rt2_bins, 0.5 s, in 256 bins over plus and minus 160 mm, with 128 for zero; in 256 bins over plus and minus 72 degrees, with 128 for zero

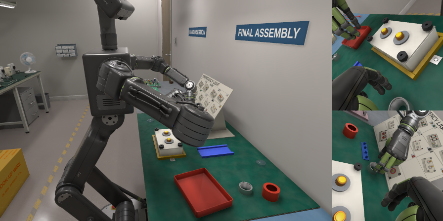R 319 -60 125, 5 4 -100, 58 81 6, 34, tips 15 22 125, 23 71 126, 7 71 125, -10 41 65, -21 39 59. L 397 135 53, -1 -1 -100, 35 94 -1, 61, tips 15 -9 125, 23 -85 126, 6 -84 125, -10 -40 66, -22 -39 60. Base. Camera 93 -901 564, 17 92 -37, 98 -18 -1

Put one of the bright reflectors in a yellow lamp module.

0 117 38 139 126 130 143 165 128 128 128 128 128 128 128 128 128 128 128 128 128 128 128 128 128 127 129 128 127 94 128 128 128 128 128 128 128 128 128 128 128 128 128 128 128 128 128 128
